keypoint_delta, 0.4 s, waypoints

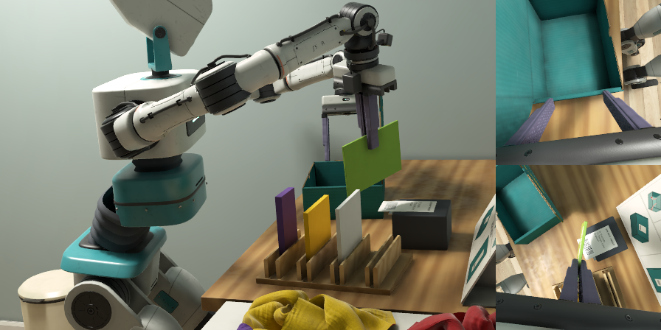R 227 331 1547, 7 98 18, 62 10 -78, 4. L 232 463 1996, -6 93 -35, -98 0 19, 100. Base. Camera 552, -2 23 97, 100 8 0

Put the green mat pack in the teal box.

R425508557507499500484501499 L499509499496501503505502503 B500500500
